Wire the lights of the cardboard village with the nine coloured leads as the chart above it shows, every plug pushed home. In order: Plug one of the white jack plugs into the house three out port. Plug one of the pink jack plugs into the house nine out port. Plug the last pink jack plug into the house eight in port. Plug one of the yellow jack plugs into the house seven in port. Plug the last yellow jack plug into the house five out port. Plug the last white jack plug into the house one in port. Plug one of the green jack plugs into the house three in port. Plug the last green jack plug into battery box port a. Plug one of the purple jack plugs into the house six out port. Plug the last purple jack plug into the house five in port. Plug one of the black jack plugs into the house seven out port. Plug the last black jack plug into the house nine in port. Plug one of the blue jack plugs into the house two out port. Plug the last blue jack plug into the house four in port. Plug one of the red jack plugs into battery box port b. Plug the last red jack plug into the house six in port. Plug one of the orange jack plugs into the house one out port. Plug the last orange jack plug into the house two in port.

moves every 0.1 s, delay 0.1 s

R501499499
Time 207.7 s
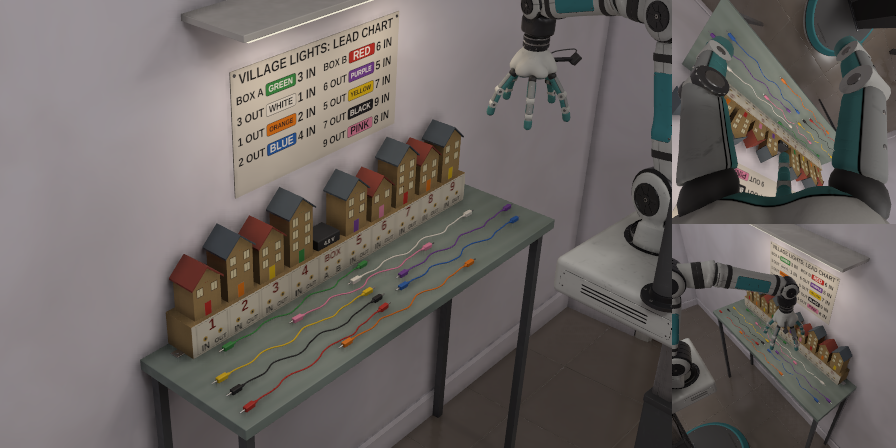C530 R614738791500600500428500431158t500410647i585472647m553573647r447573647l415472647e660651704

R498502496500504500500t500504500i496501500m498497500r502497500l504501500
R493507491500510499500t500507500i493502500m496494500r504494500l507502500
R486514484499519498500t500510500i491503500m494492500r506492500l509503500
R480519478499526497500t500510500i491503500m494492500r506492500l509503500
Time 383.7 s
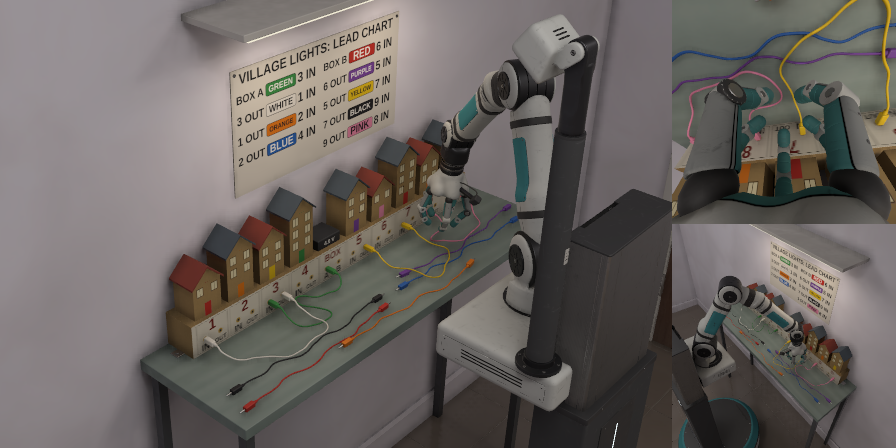C530 R572823812490599509406488531050t500467646i532490647m520527646r480527647l468490647e599697729

R539500538495517500500
R539502538495517500500
R539503536495517499500
R540505536495517499500
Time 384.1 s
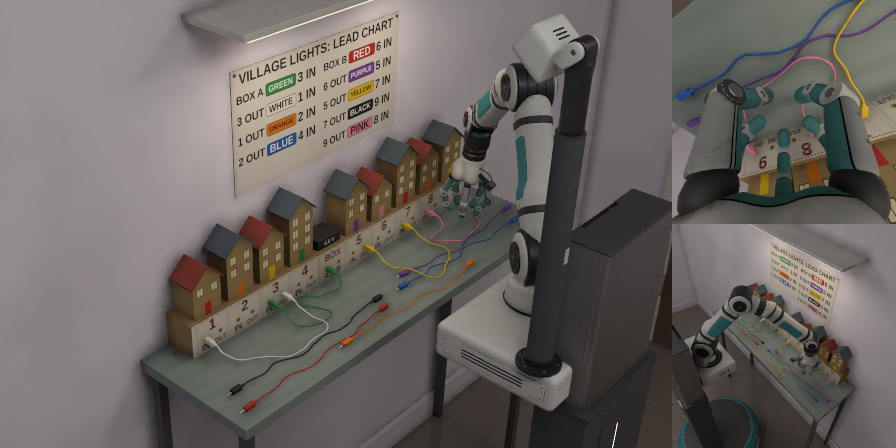C530 R588824829492600502417492555050t500467646i532490647m520527646r480527647l468490647e603705743

R540507535495517499500
R541508535495517499500
R540508535495517499500
R534506529496514500500
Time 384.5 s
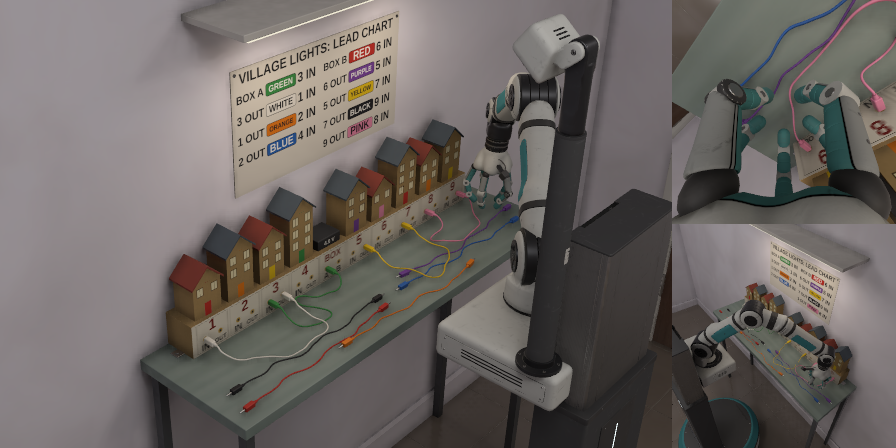C530 R606827844493600495433499574050t500467646i532490647m520527646r480527647l468490647e610718756

R526505521497510500500
R517502514498507499500
R511501509499505499500
R506500504
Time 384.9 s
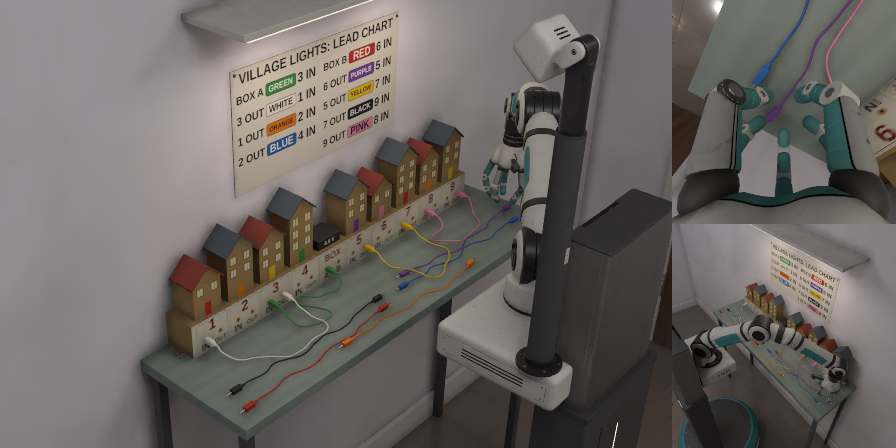C530 R618830855492599490447504585050t500467646i532490647m520527646r480527647l468490647e615731765

R502499500501501500500
hold
hold
R500499499
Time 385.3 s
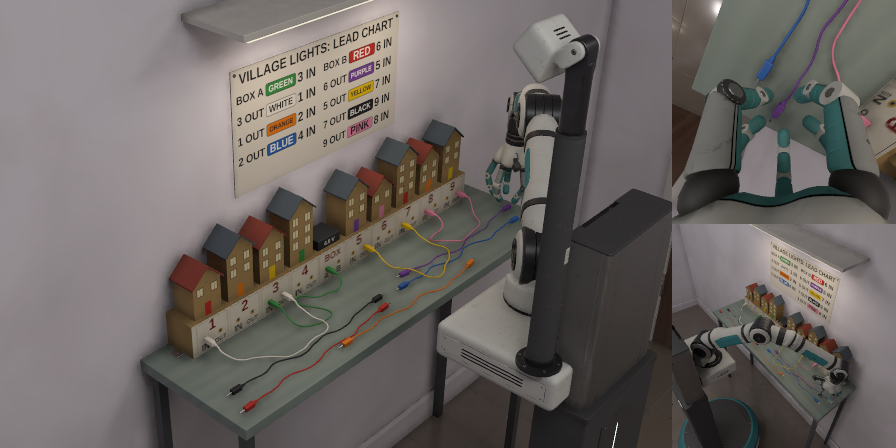C530 R619830856492599491449504586050t500467646i532490647m520527646r480527647l468490647e616732766

hold
R500501498t500502500i498501500m499499500r502498500l503501500
R497507497t500504500i495502500m497497500r503496500l504501500
R495513497500499500500t500504500l504501500
R494516497t500501500i498501499m499499500r501499499l503501499
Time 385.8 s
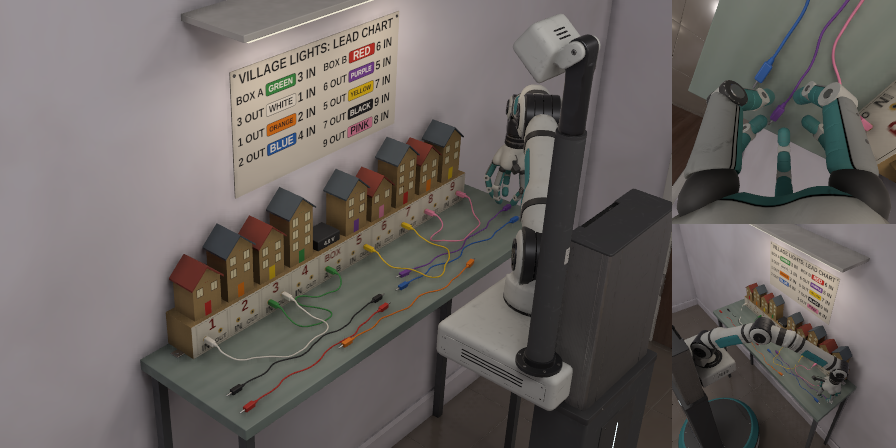C530 R618832856492599491449504586045t500469646i529491647m518525646r482524647l471491647e616732766

R495515497t500504498i494502497m497495498r504495497l508502497
R498511497t500501500i499500500m499499500r501500500l501500500
R500507498t500502499i497501499m498497499r502498499l503501499
R500504499t500497501i503499501m501502501r498503501l498499501
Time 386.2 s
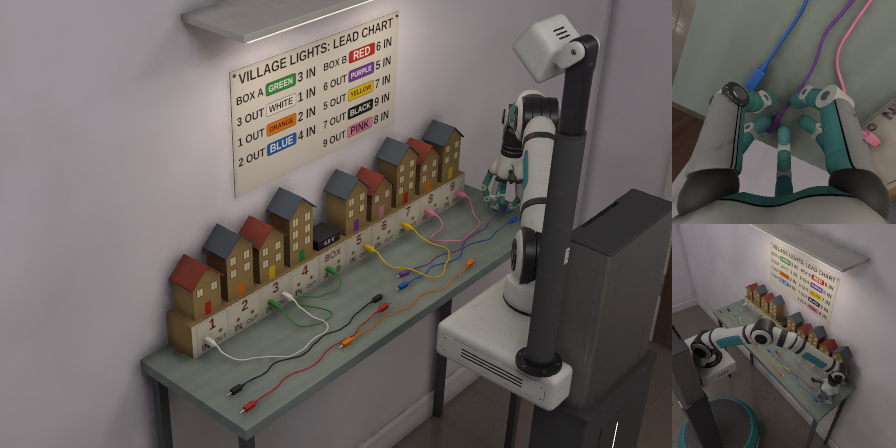C530 R617838855492599491448504585039t500472646i525492645m516522646r485522645l476492646e615734768

R500502499t500501501i499500501m499499501r500499501l501501501
R500501499t500505501i496501501m497496501r502496501l505502501
Rt500509501i492502501m495493501r505493501l508503501
R501500499t500511500i490503500m494491500r506491500l510503500
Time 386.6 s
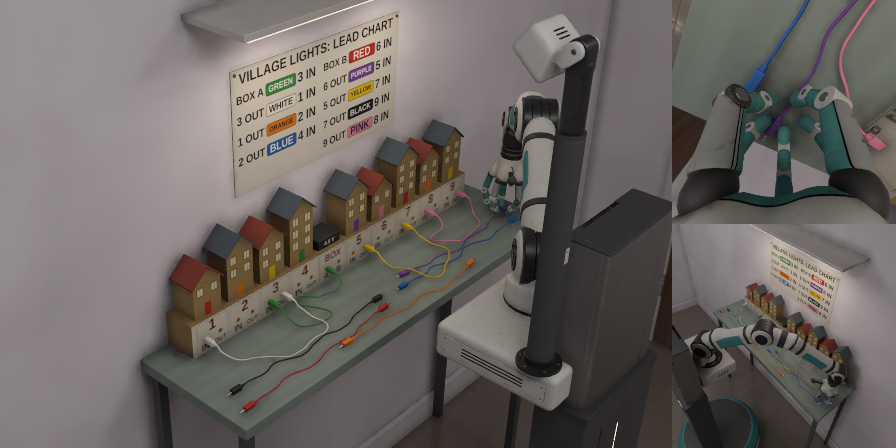C530 R617840855492599491448504585035t500475647i524492647m515521647r485520646l478493647e615735768

R501499500t500505500i495502500m497495500r503496500l506502500
R501499500t500505499i494502499m496495499r499501499l499500499
R501500500t500503499i495502498m497496498r503494498l506503497
R502499501t500507497i490503495m494492495r506489495l512505494
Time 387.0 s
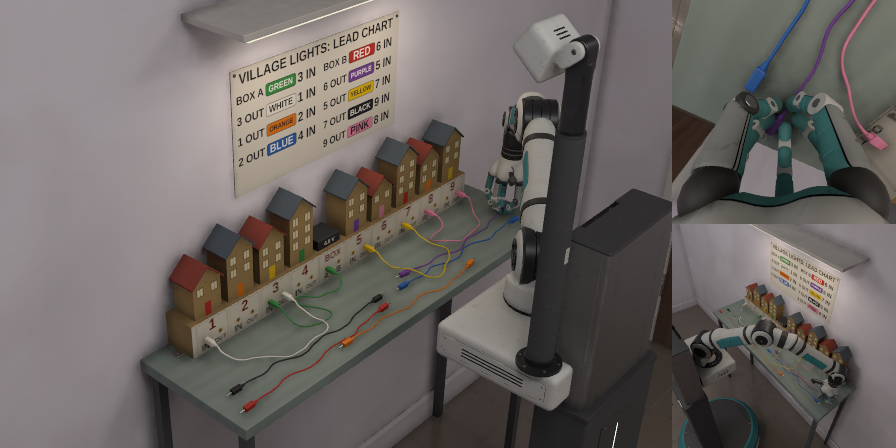C530 R617840856492599491448504585021t500483646i517495647m510514647r488518647l482493647e615736768

Rt500506497i490503494m495492495r507488494l513506494
R501496500t500498501i502499501m502503501r499497500l499502500
R500493499m504505503r497497501l497503501
R500489498t500497502i505499503l496504501
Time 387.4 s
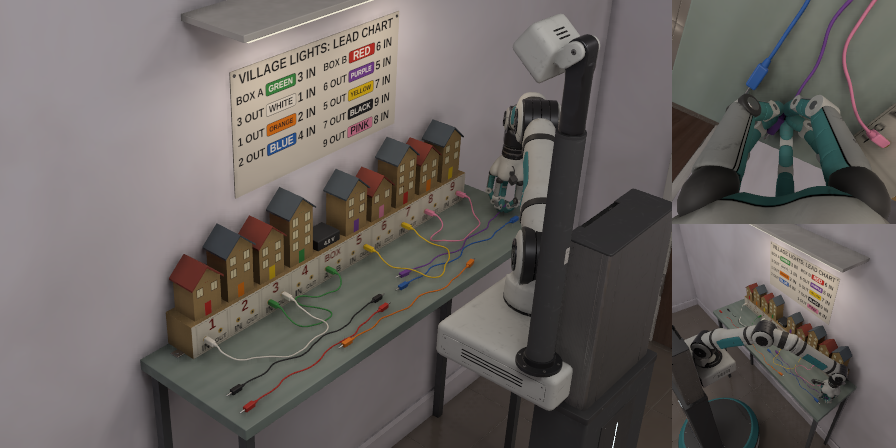C530 R618839856492599491448504585013t500486645i512496645m507510644r492516646l486492646e616737769

R500486498r498496500
R500483499i501500501r499495499l499505500
R500483499r499494498
R500489499i499500500r499493498l501505499
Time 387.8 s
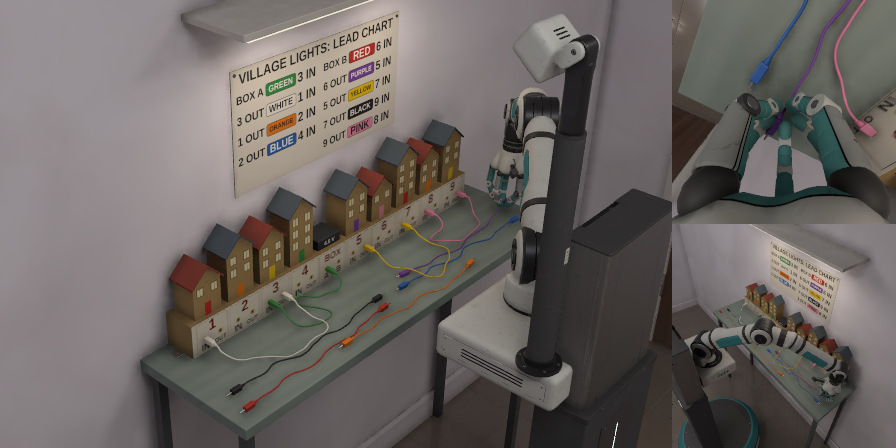C530 R618834856492599491448504586018t500484647i516495647m510513646r490516648l482493648e615734767

Rl502506499
Rr500493497l503506498
Rr500492497l503507498
hold
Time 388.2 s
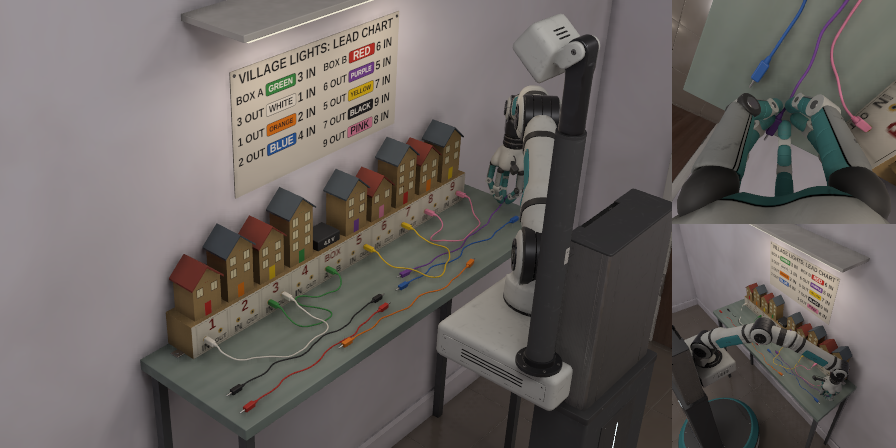C530 R618832856492599491448504585018t500484647i515495647m510513646r490516648l482493648e615733767

Rr500492497l504507497
R500498498l504508497
R499498497r500491496l505508496
hold
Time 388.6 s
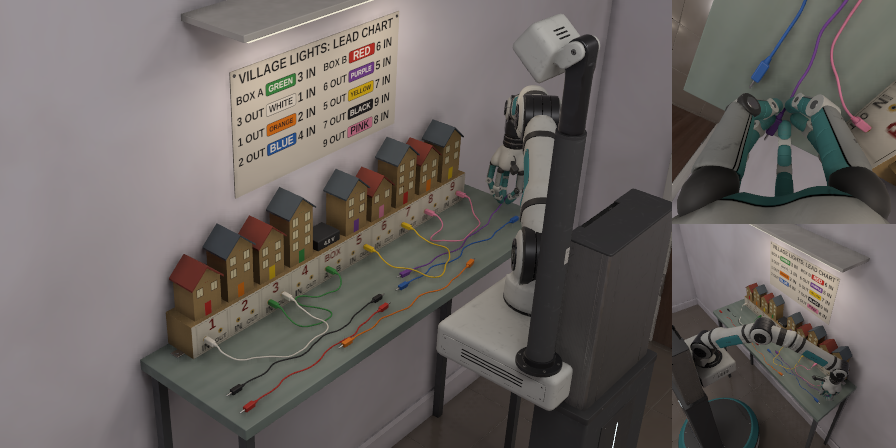C530 R618832856492599491448504585018t500484647i515495647m510513646r490515648l483493648e615733767

Rr500490496l505509496
Rr500490496
hold
R495494497500499500500r500489496l505510497
R486487495500497500500l505510496
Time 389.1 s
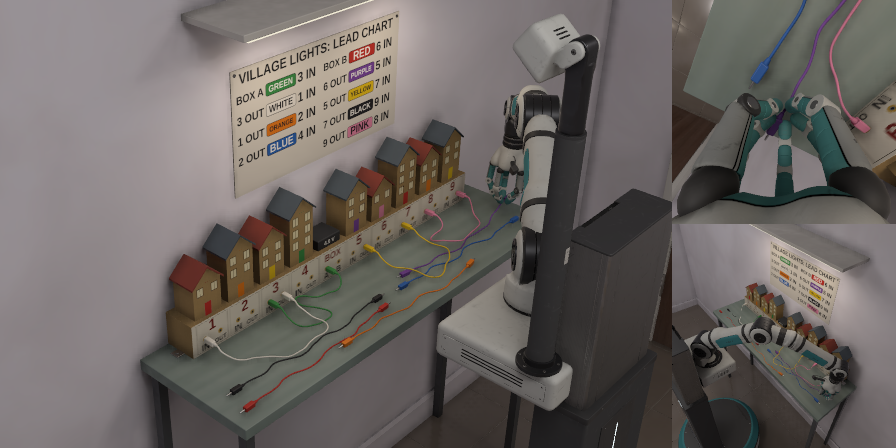C530 R617832856492599491448504585017t500484647i515495647m510513646r491515647l483493647e615733767

R474478492501494500500l506510496
R465473488501491500500r499488495l506511495
R460475481501488500500
R459482474501485500500r499487495
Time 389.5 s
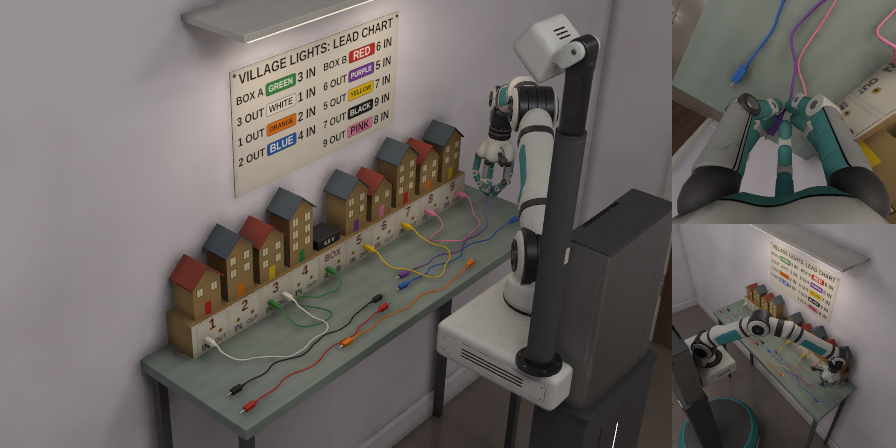C530 R605823852493599491439503579017t500484647i515495647m510513646r491515647l484493647e610726763

R461490467502481500500
R463497463502479501500l506512495
R464501461502478501500r498487495
R465502460502478500500r498486495
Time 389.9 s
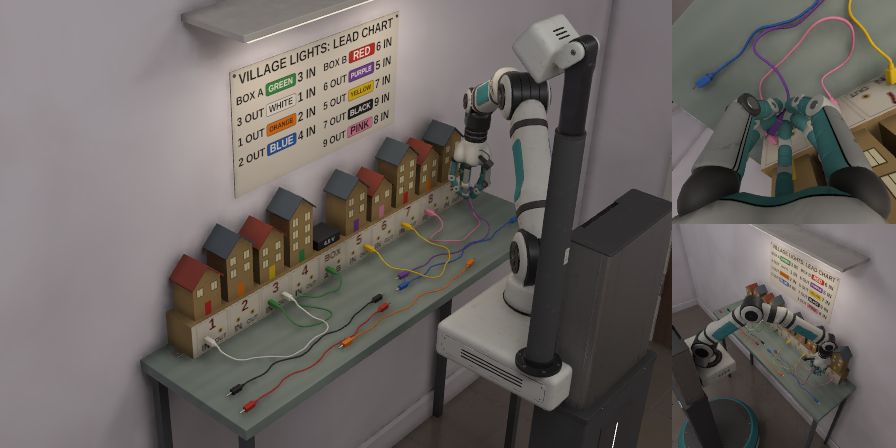C530 R588820838495600492419500559017t500484647i515495647m510513646r491515647l484493647e603714753

R465502460502478500500l506513495
R465502460502478500500
R465503461502477500500r498485495
R465503461502476501500r498485494
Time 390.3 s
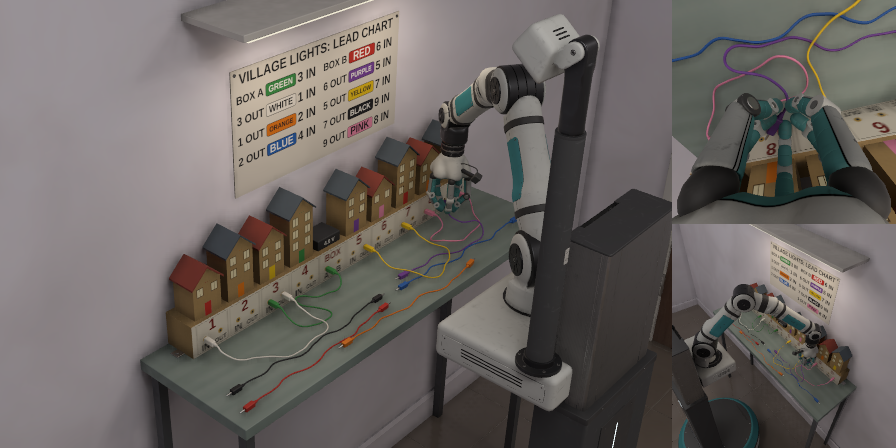C530 R573821821498600495404499529017t500484647i515495647m510513646r491515647l484493647e597705742

R467506464502474501500l507514495
R470510468503471500500r498484493l507514494
R473514473503469500500
R476517478503469501500
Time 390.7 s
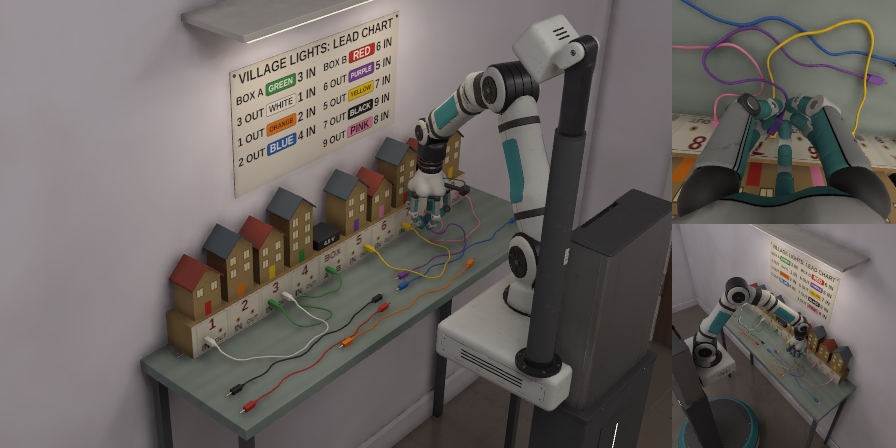C530 R559825806499600498401499487017t500484647i515495647m510513646r491515647l484493647e592701733

R480516486502474501500l507515494
R484514492502482500500r497484493l507515493
R488511498501490500500r497483493
R493508502500496501500l507516493
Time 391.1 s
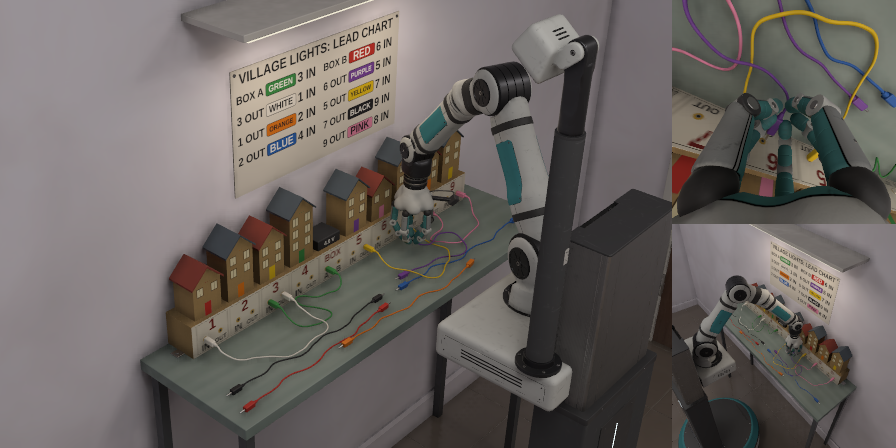C530 R550832801499600501411500455017t500484647i515495647m510513646r491515647l484493647e587702733

R496504503r496483493
hold
Rr496482493
Rl508517493
hold
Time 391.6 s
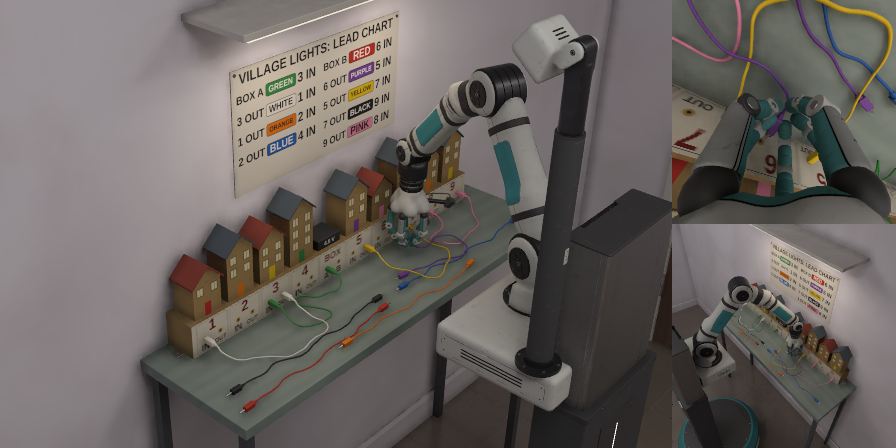C530 R548834802498600501412499453017t500484647i515495647m510513646r491515647l484493647e585703734

Rr496481493
R501499500
R502499501l508518492
hold
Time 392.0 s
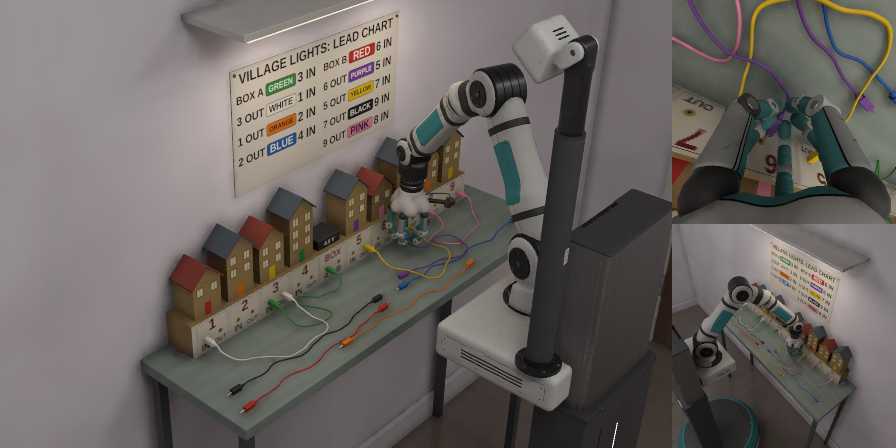C530 R549834802498600501412499453017t500484647i515495647m510513646r490515647l484493647e585703734

R501500500r496480492l509518492
hold
Rl509519491
Rr497479491
R500500501501500501500
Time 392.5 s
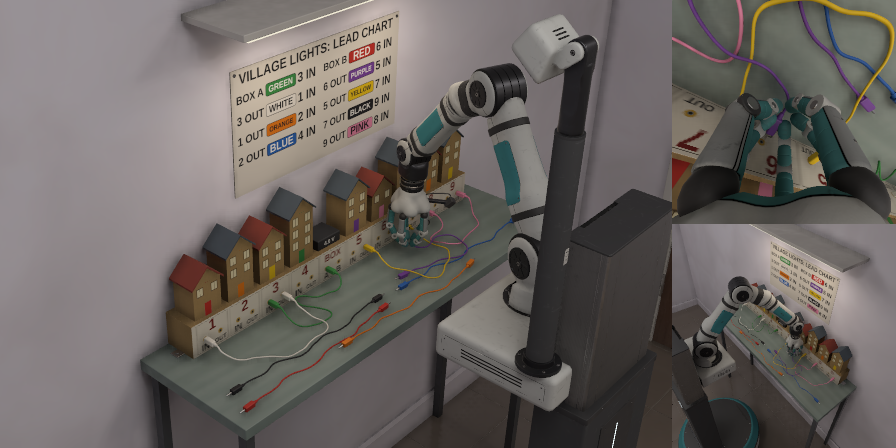C530 R549834802498600501412499453017t500484647i515495647m510513646r490515647l484494647e585703735

R499502502502500501500l510519491
R498503502502499502500
R498503502502499502500
Rr497478490l510520490
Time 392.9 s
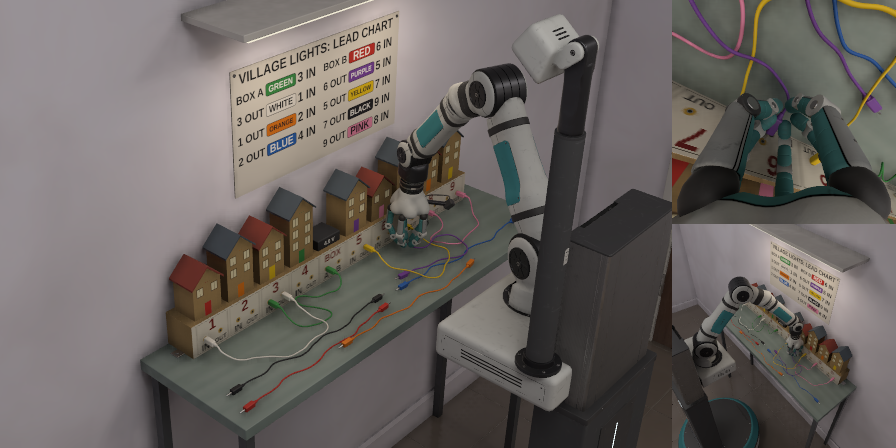C530 R548835803496600503412498453017t500484647i515495647m510513646r490515647l484494647e585704735

hold
hold
R500499500
R500498501r497477490l511520490
R499498502
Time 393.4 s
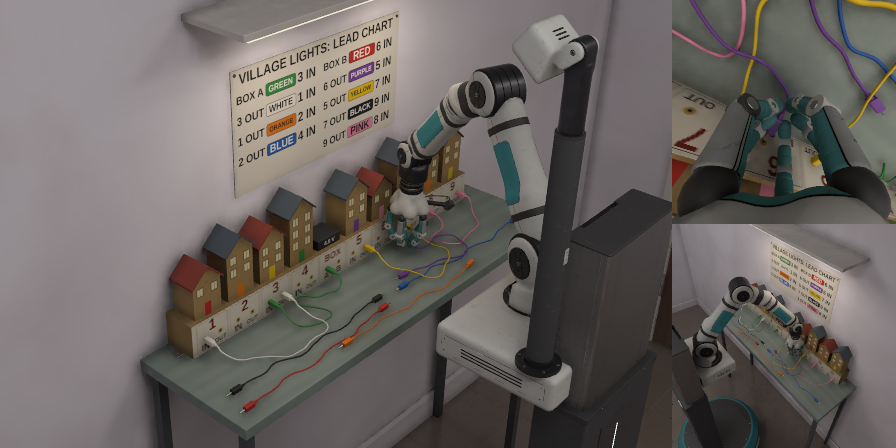C530 R547836804496600504412498452017t500484647i515495647m510513646r491515647l484494647e585704735

R499499502r497477489l511521489
R499500501
R499500500
R500499500r496477489
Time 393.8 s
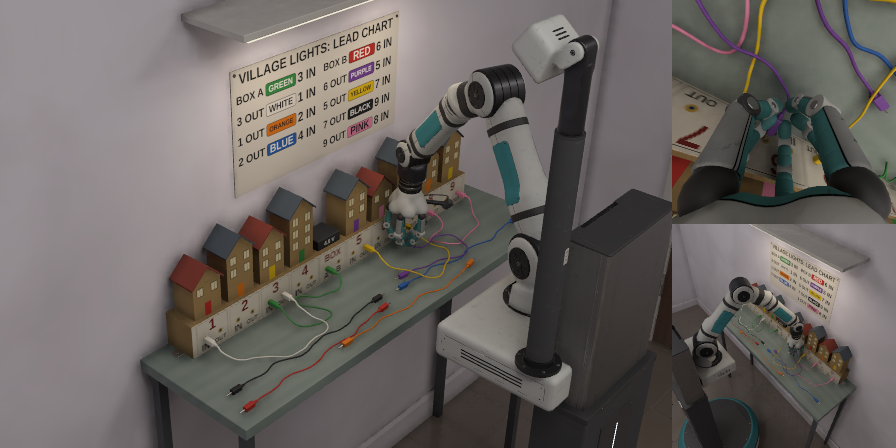C530 R547836805496600504412498453017t500484647i515495647m510513646r491514647l484494647e585704736

Rr496476489l511522489
hold
hold
R500498500
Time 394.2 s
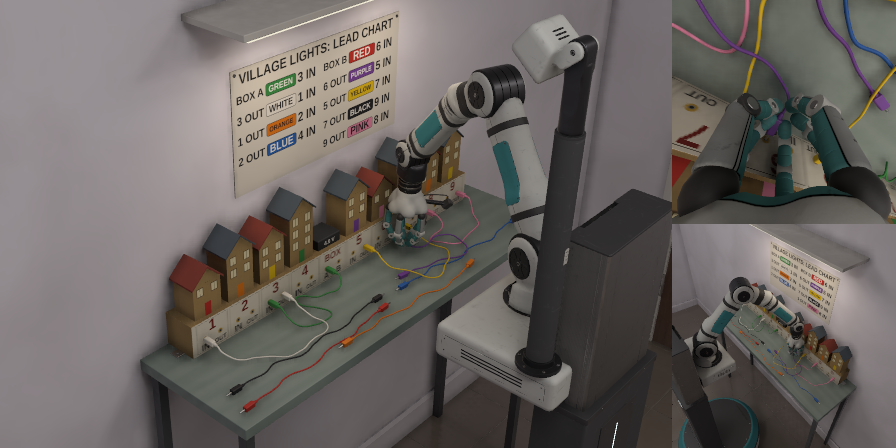C530 R547836805496600504412498452017t500484647i515495647m510513646r491514647l484494647e585704736

R499496500501500501500l512523489
R499495500l512523488
R499495500r496475488
R499495500501500501500i500501499
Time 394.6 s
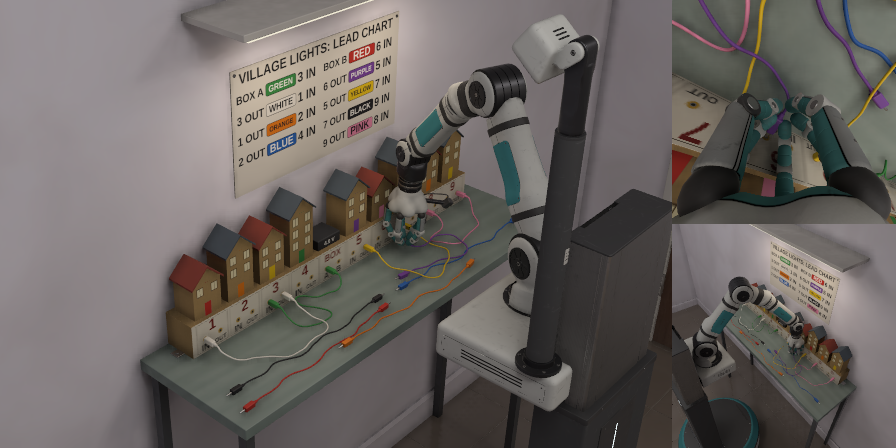C530 R546834805495600505412498452017t500484647i516495647m510513646r491514647l484494647e585704735

R500495500
R500496501502500502500
R499497501503500504500l512524487
R498498502504500505500r495474488
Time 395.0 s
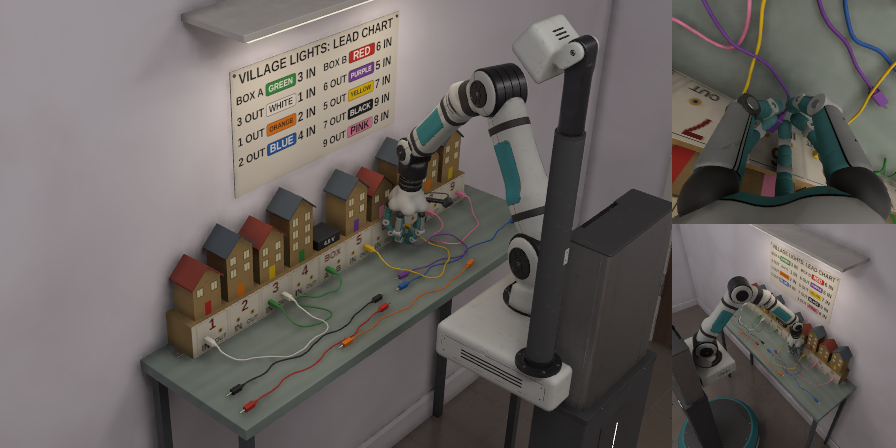C530 R546834805494600506412497452017t500484647i516495647m510513646r491514647l485494647e586703734

R497499503505500506500i499500500
R497500503507500507500
R497500504508500509500i498500500l511525488
R496498504508500509500r494474488l510525488
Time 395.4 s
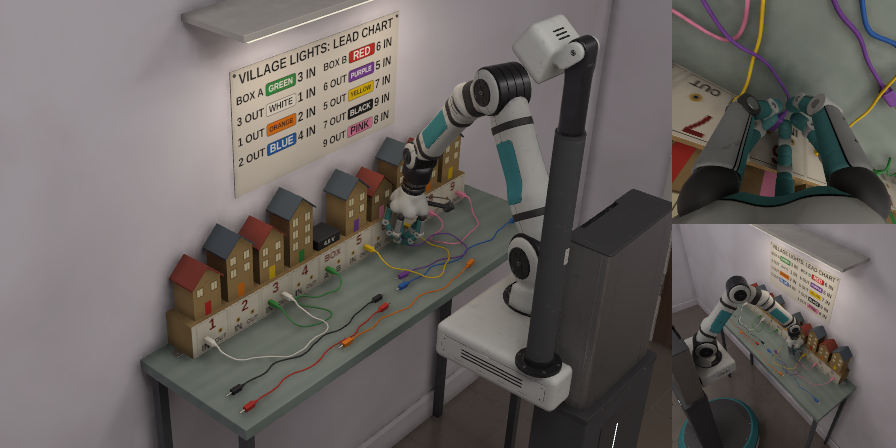C530 R545834806485598513413493452016t500484647i517495647m510513646r492514646l486493646e587702733

R496498505508500509500i497501499l508526488
R495497506507500507500r491474489
R495497506506500505500l506527489
R495497506504500504500i496502498r490474489l506528489
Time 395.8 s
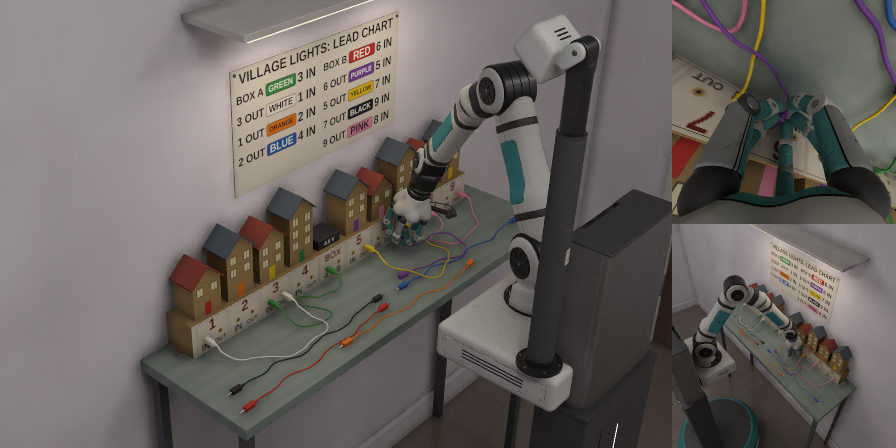C530 R544834806475594522413489451015t500484647i517494647m510513646r494513646l488493645e589700731

R496497506503500503500i495502498r489475489l505528489
Ri495502498r488475489l505529489
Ri495502498l505529489
Rr488474489l505530489
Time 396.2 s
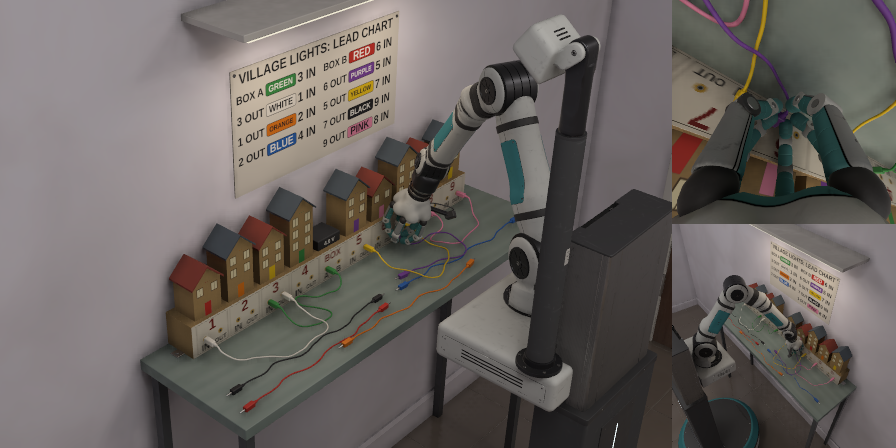C530 R543834807473593524414488451016t500484647i516494647m510513646r493513646l487493646e590700731

R497497504r487474489l504530489
R498497503t500498500i497502499m501501501r486476490l502530490
R502498499t500495500i501501498m503504500r482479490l497529490
R506498496t500491500i505499499m505507500r479482491l493528491
R507498494t500490500i511497499m506509500r478486490l490526490
R507498495t500489500i517495501m507510501r479489491l489523491
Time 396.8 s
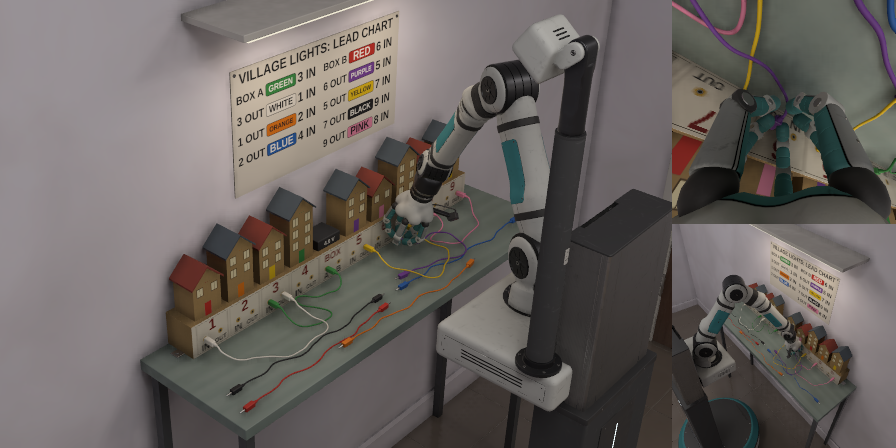C530 R545835806473593524414488451029t500477647i518495645m513518646r484517646l477496646e590699730

R507496495t500491500i513495501m506508500r481490491l490521491
R506492496i507497501m504505500r484488491l494518492
R506487497i502499501r488487493l498515493
R507484498r500496499l503498500
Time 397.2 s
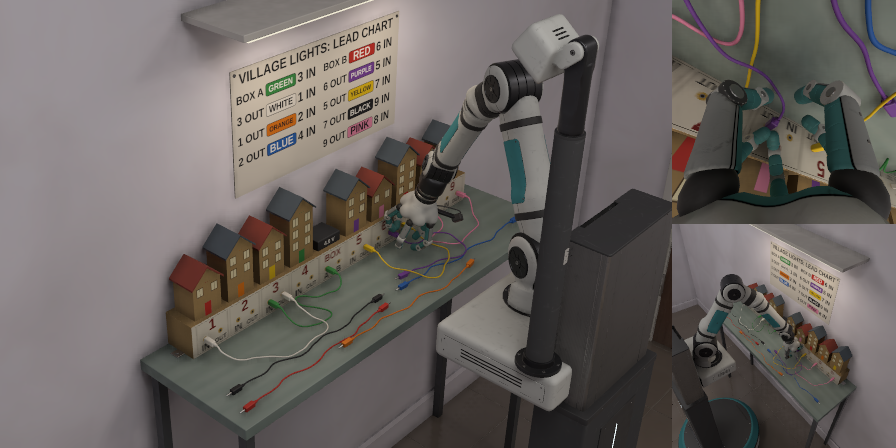C530 R547833804473593525414488451053t500467647i531490646m519526647r466517641l462507642e592698728

R509481502r510505504l506487504
R510480505r513507505l506485505
R507487504r510508504l504488503
Rr507506502l502494501
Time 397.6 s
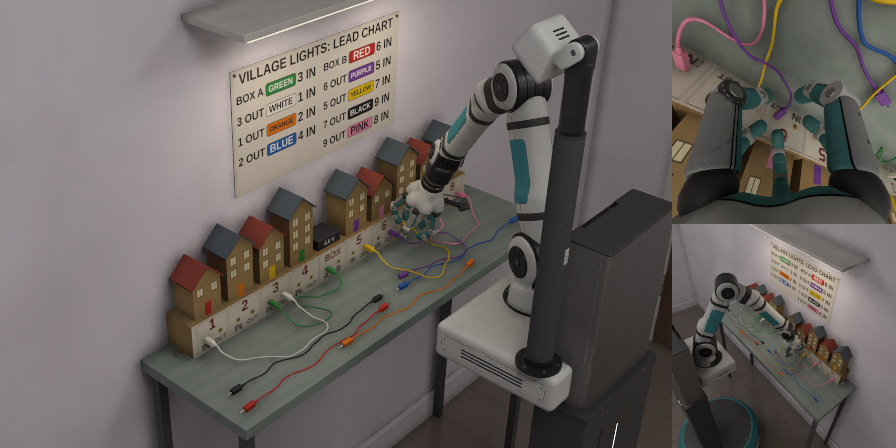C530 R551825805472593525414488451051t500467647i532490646m520527647r475523646l466494646e595695723

R501499499
Rl501499500
R501499497500500499500
R500500490500499495500
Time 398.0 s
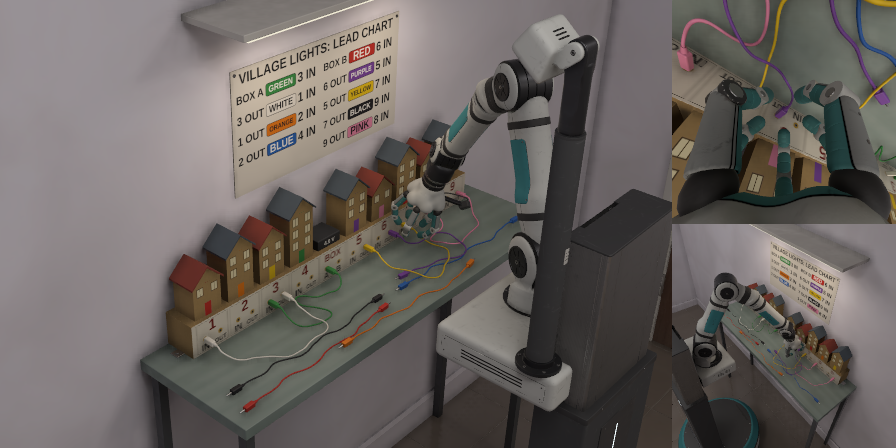C530 R551825805473593525414488451051t500467647i532490646m520527647r480527647l468490646e596695723

R498499481499497490500
R497499473499496486500
R497500469499495484500
R496501465499495482500
